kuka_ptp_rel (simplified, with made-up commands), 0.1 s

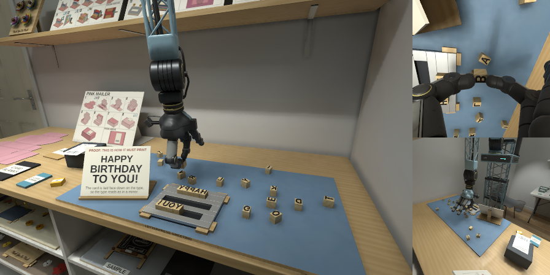R joints -10 63 -3 117 -4 -9 17, 616 64 84, 17 -1 -98, 98 -6 18, 17, tips 0 -22 157, 30 114 166, 0 18 160, -30 117 164. Torso joints 807. Camera 16 -167 374, 92 22 -31, 23 -97 -3

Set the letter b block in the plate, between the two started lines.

PTP_REL {A1 0.79, A2 -0.13, A3 -0.93, A4 2.85, A5 -2.49, A6 -2.94, A7 1.88}
GRIP(13.5)
SET_torso({t1 -1.0})
